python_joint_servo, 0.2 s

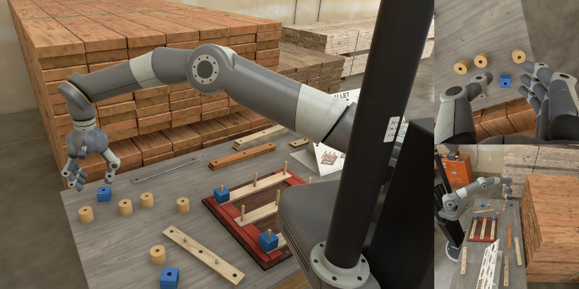R joints -47 66 17 45 -38 81 -49, 509 613 138, 0 4 -100, 9 100 4, 56, tips 0 -41 176, 30 38 178, 0 39 179, -30 39 178. Torso joints 855. Base. Camera -362 428 701, 85 -20 -48, -23 -97 0
arm.servo_j([-0.821, 1.160, 0.291, 0.780, -0.669, 1.417, -0.855])
arm.gripper.move(0.056)
arm.move_thumb(0.000, -0.041, 0.176)
arm.move_index(0.030, 0.038, 0.178)
arm.move_middle(0.000, 0.039, 0.179)
arm.move_ring(-0.030, 0.039, 0.178)
torso.move(0.855)
base.move(0.000, 0.000, 0.000)

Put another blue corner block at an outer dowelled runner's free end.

arm.servo_j([-0.822, 1.154, 0.291, 0.790, -0.668, 1.412, -0.849])
arm.move_thumb(0.000, -0.040, 0.176)
arm.move_middle(0.000, 0.039, 0.178)
arm.move_ring(-0.030, 0.038, 0.178)
base.move(0.043, 0.000, 0.000)
